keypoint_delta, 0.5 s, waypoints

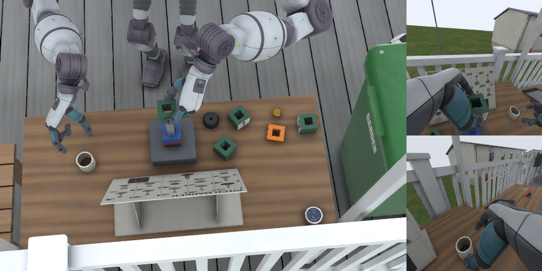R -430 1697 635, 34 81 -48, -82 0 -57, 48, tips 22 11 154, 21 105 154, 9 54 93. L -110 1496 659, -57 82 -4, -9 -1 100, 31, tips 22 -22 153, 22 -92 155, 9 -56 79. Camera 1804, -1 93 36, 100 1 0

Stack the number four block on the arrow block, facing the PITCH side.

R501499501496501497503501502t500500499i500500500m500500500 L501587501500499483498499515t502473494i504528493m500500500
